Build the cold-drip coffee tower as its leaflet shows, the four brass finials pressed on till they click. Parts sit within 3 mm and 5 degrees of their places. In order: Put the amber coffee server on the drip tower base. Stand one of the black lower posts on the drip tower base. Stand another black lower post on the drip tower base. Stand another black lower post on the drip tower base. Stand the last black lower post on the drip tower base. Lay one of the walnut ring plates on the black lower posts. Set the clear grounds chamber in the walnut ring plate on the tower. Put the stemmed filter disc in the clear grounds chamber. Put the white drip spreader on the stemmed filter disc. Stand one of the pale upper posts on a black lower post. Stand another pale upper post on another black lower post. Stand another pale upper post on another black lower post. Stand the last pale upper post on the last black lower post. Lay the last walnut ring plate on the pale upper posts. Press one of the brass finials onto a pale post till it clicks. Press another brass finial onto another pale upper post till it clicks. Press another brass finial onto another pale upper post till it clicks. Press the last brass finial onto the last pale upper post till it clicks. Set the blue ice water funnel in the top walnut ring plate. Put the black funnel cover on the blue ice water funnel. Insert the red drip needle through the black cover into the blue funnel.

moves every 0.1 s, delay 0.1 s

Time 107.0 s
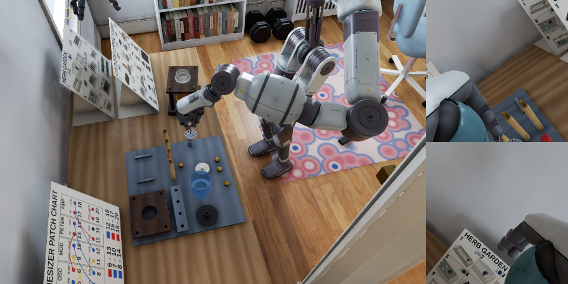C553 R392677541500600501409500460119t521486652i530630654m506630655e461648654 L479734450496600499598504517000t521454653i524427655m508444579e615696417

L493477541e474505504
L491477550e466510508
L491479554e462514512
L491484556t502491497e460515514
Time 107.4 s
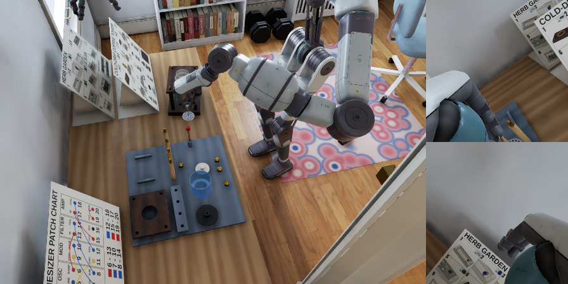C553 R392677541500600501409501460119t521486652i530630654m506630655e461648654 L476725468496600499598504517000t521454653i524427655m508444579e604699420

L491486556
L491489556
L491492557
L490494558
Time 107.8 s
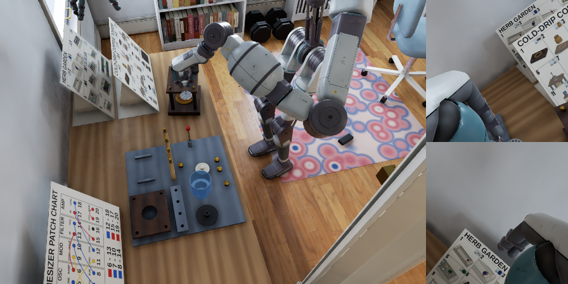C553 R392677541500600501409501460119t521486652i530630654m506630655e461648654 L473720491496600499598504517000t522454653i524427655m508444579e587705428

L490497558
L491502557e459514530
L491506557e461514531
L491510552e467514531
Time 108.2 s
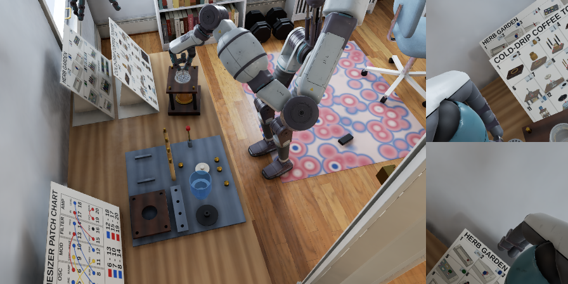C553 R392677541500600501409500460119t521486652i530630654m506630655e461648654 L469720514496600499598504517000t522454653i524427655m508444579e570711440

L492514545e474514529
L494513534e483511523
L497511524e490508516
L499508514e495506509
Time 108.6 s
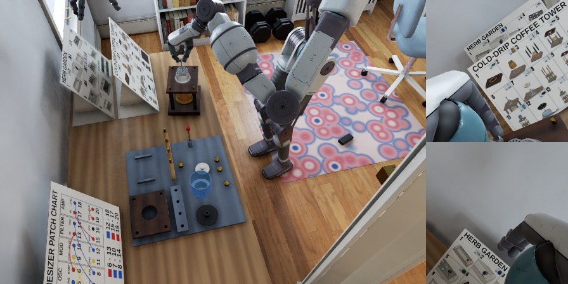C553 R392677541500600501409500460119t521486652i530630654m506630655e461648654 L467725529497600499598504517000t522454653i524427655m508444579e562716450

L499504506e498503504
hold
hold
hold
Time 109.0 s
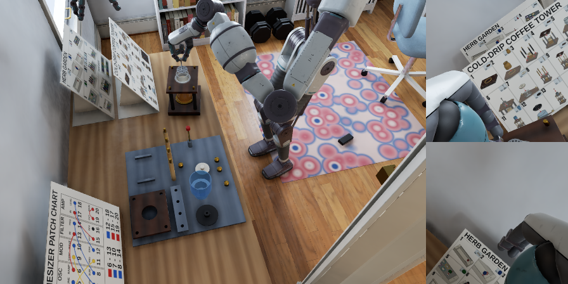C553 R392677541500600501409500460119t521486652i530630654m506630655e461648654 L467726531496600499598504517000t522454653i524427655m508444579e561717451

L500505500500500501500
L500510500
L501512500499500501500
L500509500
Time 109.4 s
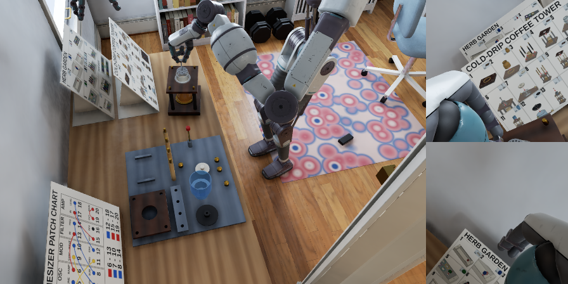C553 R392677541500600501409500460119t521486652i530630654m506630655e461648654 L467730531495600499598505517000t522454653i524427655m508444579e563718451

L500508500t503491497
L500510500
L500514500
L500517500
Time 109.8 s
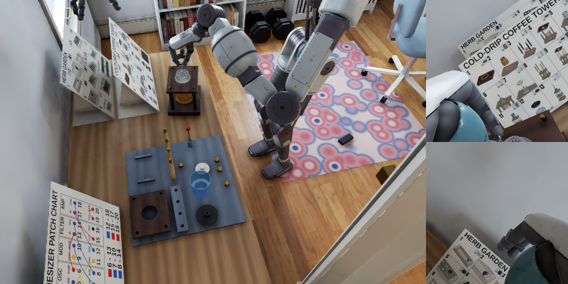C553 R392677541500600501409500460119t521486652i530630654m506630655e461648654 L467734531495600498598505517000t523454653i524427655m508444579e565720452

L500520500
L500520500e508504499
L500518500
L500515500
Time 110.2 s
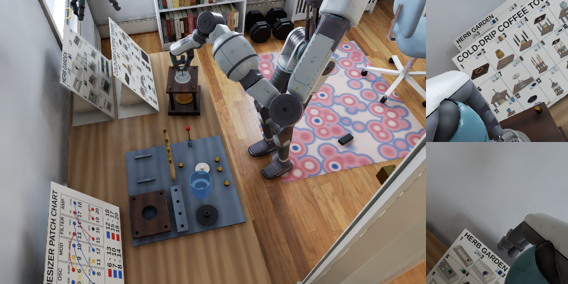C553 R392677541500600501409500460119t521486652i530630654m506630655e461648654 L467741531495600498598505517000t523454653i524427655m508444579e568722452

L501512500
L500508500
hold
L500501500
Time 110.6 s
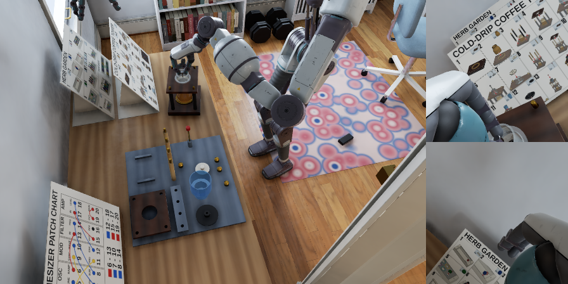C553 R392677541500600501409500460119t521486652i530630654m506630655e461648654 L467745531495600498598505517000t523454653i524427655m508444579e569723452

hold
Lt500491498
hold
Lt500495499i500505499
L500499500t501500500i500501500
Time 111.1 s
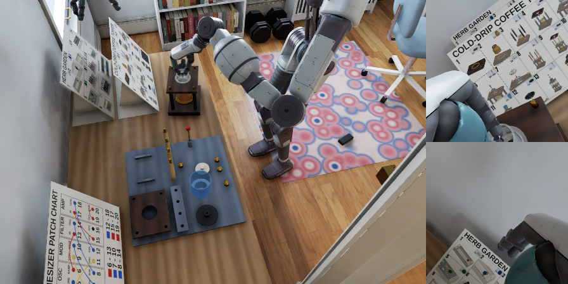C553 R392677541500600501409500460119t521486652i530630654m506630655e461648654 L467745531495600498598505517000t522454653i524427655m508444579e569723452

L500498500t501501500i500499500
L500497500
L500497500t500501499i500499499
Lt500502500i500499500
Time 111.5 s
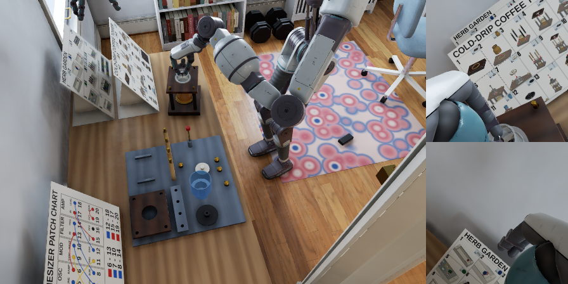C553 R392677541500600501409500460119t521486652i530630654m506630655e461648654 L467744531495600498598505517000t523455653i524425655m508444579e569723452

Lt500502500i500498500
Lt500502500i500499500
Li500501500
L500498500i500501500
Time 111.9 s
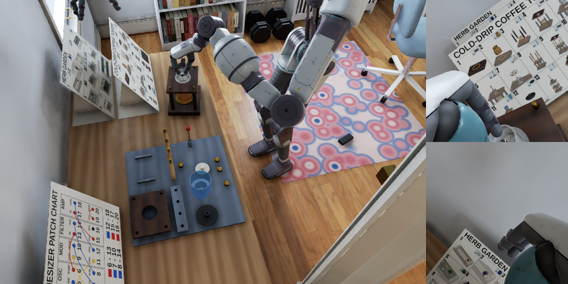C553 R392677541500600501409500460119t521486652i530630654m506630655e461648654 L467744531495600498598505517002t523457653i524424655m508444579e569723452

L500489500
L500481500
L500483500t500502500m500501505
Lt499502500i500499500
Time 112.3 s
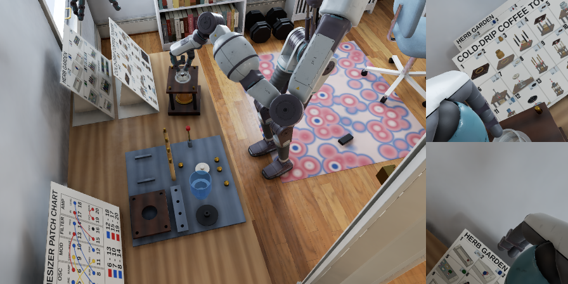C553 R392677541500600501409500460119t521486652i530630654m506630655e461648654 L467738531495600498598506517003t523458653i524425655m508445580e567721452

Lm500501509
Lm500500507
Lm500499505
Lt499502501i499498501
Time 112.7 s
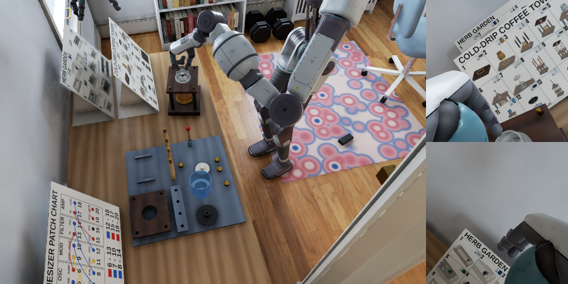C553 R392677541500600501409500460119t521486652i530630654m506630655e461648654 L467738531495600498598505517004t522459653i524424655m509446589e567721452

Lt499513503i498485503
Lt499532503i498469502m500500502
Lt500541500i498457498
Lt501540497i500465496m500500502
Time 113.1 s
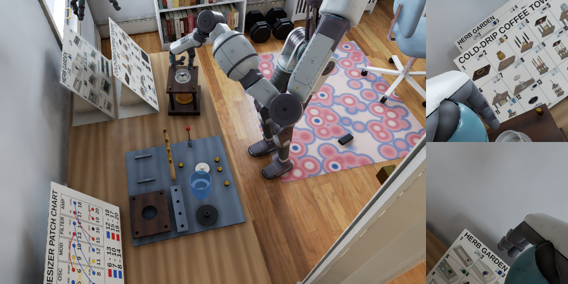C553 R392677541500600501409500460119t521486652i530630654m506630655e461648654 L467738531495600498598505517048t521488656i522393657m509445591e567721452

Lt501526495i500477495m500501502
hold
Lt500505499
hold
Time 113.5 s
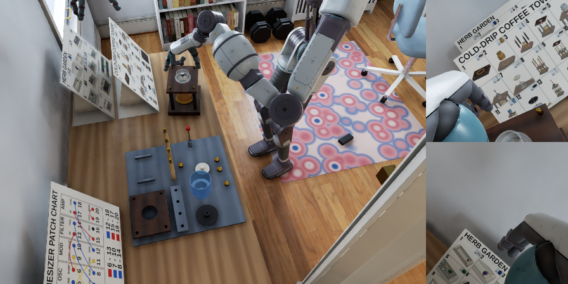C553 R392677541500600501409500460119t521486652i530630654m506630655e461648654 L467738531495600498598505517085t522513652i522371653m509446593e567721452

hold
hold
L503498490500498500500t500499500i500508502
L506497478500495500500t500496501i500512502e510495488
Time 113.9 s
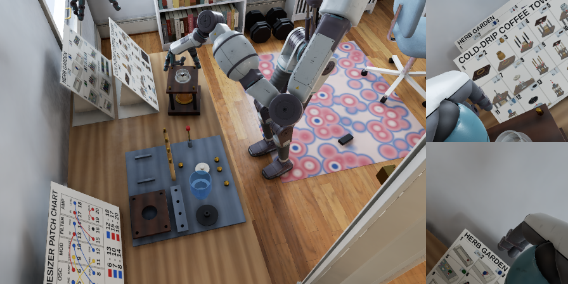C553 R392677541500600501409500460119t521486652i530630654m506630655e461648654 L467738530495600498598505517084t522513652i522372653m509446593e568721451

L509497466500492500500t500493501i500513501e517494482
L510498459500491500500t500490501i500511500e522493480
L511499454500490499500t499489500i499510500e526494479
L511501452500490499500t499489500i499510500e528493479
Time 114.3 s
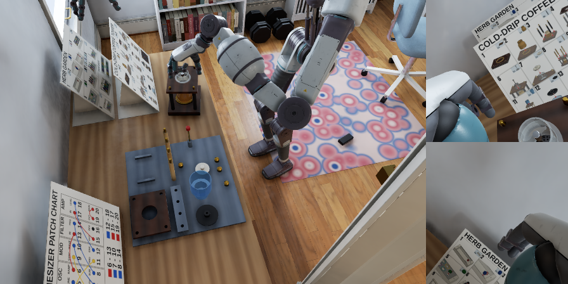C553 R392677541500600501409500460119t521486652i530630654m506630655e461648654 L471737514495600498596505529065t522503653i522388654m509446593e576719443

L512503452500490500500t499490500i500511494e529493480
L512505452500490500500t500490500i502511488e530493480
L512507452500489500500t501490498i503510484e530493482
L511509452500489500500t501489492i503509487e530493484
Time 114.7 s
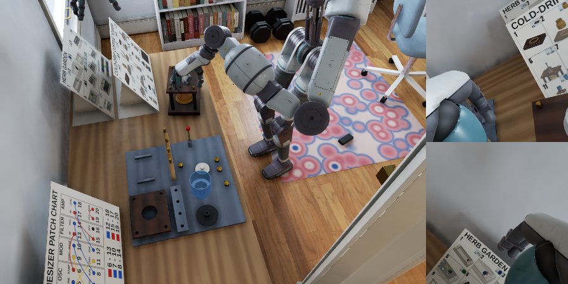C553 R392678541500600501409500460119t521486652i530630654m506630655e461649654 L475739495496600498590505543044t522490653i523404643m509446593e588716435

L511512453500490500500t502489484i502509492e530493486
L511514453500490500500t502490482i501509497e529492487
L512517454500490499500t501492488e528493488
L511518455499490500500t500492495i500505500e527493490
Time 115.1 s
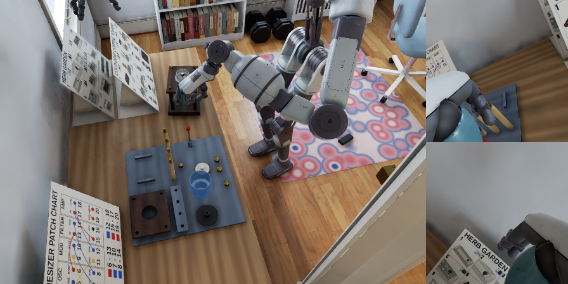C553 R392677541500600501409500460119t521486652i530630654m506630655e461648654 L480745476497600498583504555025t524476635i525415635m509446593e600713430

L511521457499490500500t500491498i500503500e526494492
L510522457500490500500t500492499
L510525457500491500500t500502499i500502499m500500499
L510527459500491500500t501502500i501504499m500500497
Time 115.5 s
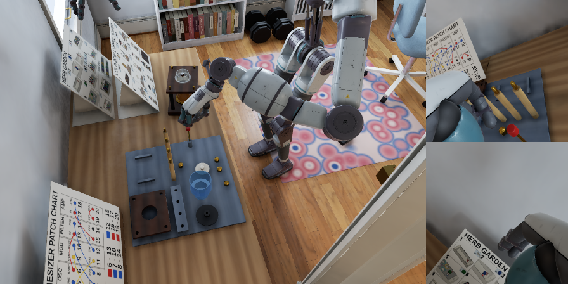C553 R392677541500600501409500460119t521486652i530630654m506630655e461648654 L484754458497600498575504566015t524468633i526418635m509446593e610711427

L510528460500491500500t500501500i500500501m500499500
L509529462500492501500t500497501i500499501m500500501
L509530464499492500500e515498498
L508529467499493500500t500499499i500501499m500500499e511499499
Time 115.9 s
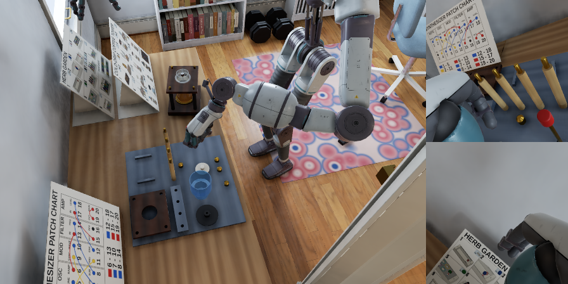C553 R392677541500600501409500460119t521486652i530630654m506630655e461648654 L488766443498600497567503574016t524468634i526418635m509446593e617710426

L506526472500494500500t500498500i500499500m500500501e508500500
L505524477500495501500t500498500
L504518482499496501500m500500501
L503513488499497500500
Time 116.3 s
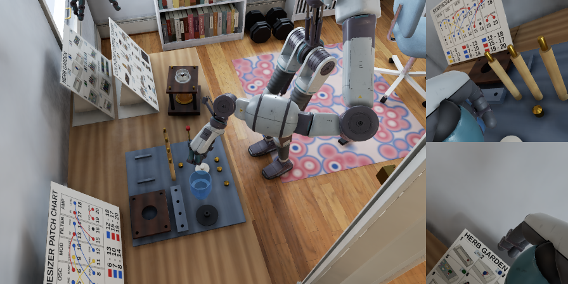C553 R392677541500600501409500460119t521486652i530630654m506630655e461648654 L490775433498600497562504579014t524466633i526418635m509446593e620711426

L502507494
hold
hold
hold
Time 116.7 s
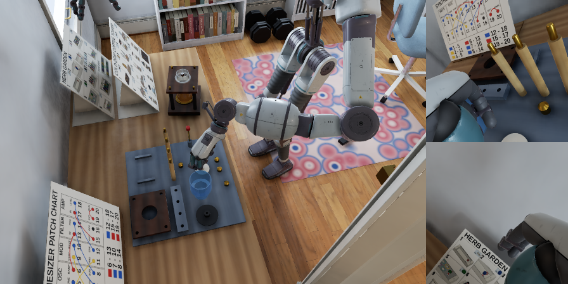C553 R392677541500600501409500460119t521486652i530630654m506630655e461648654 L490777431498600497561504579014t524466633i526418635m509446593e620711427

L499507501
L499515500500500501500
L500521500
L500520500
L500519501
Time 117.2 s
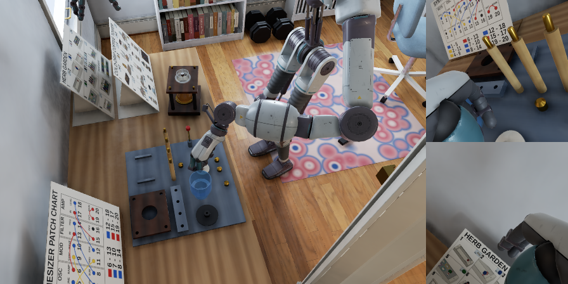C553 R392678541500600501409500460119t521486652i530630654m506630655e461648654 L490783431498600497561504579014t524466633i526418635m509446593e621714429

L500517500t500499500i500502500
L500513499t500496500i500505500e499502501
L500509500
Lt500496500i501505500
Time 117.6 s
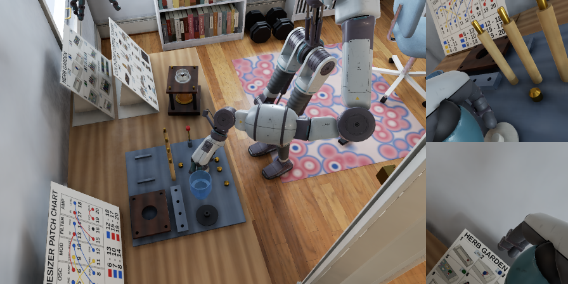C553 R392677541500600501409500460119t521486652i530630654m506630655e461649654 L490789431498600497561504579010t524464634i526421635m509446593e620715430

Li501505500
L500501500i501505500
Lt500498500i500505500
Lt500502500i500505500
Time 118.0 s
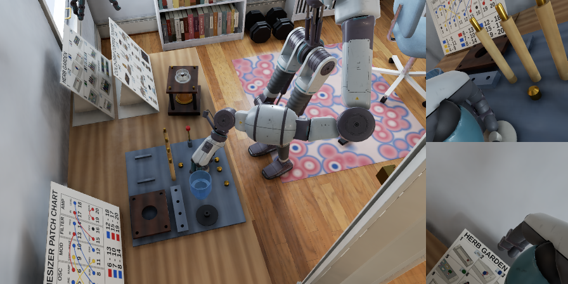C553 R392677541500600501409500460119t521486652i530630654m506630655e461648654 L490789431497600497561504579004t524461633i527427636m509446593e620715430

Lt500500499i500501499
Lt501496498i501503498m500500497
Lt501492497i501505497m500501496
L500497500t501492497i501506497
L500493500t500492497i501507497m500500496
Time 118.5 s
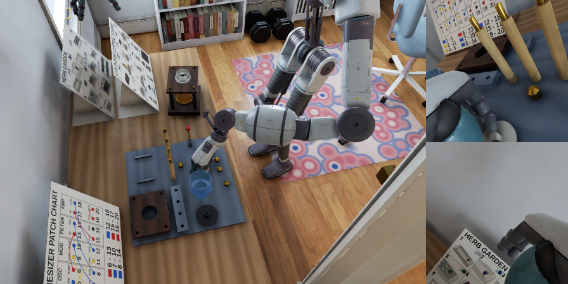C553 R392677541500600501409500460119t521486652i530630654m506630655e461649654 L490790431497600497561504579002t525460632i527429635m509446590e620715430

L500484500t500495498i501505498m500500496
L500478500t500497499i500503499m500500496
L500477500t501497500m500500496
L500483500m500500496
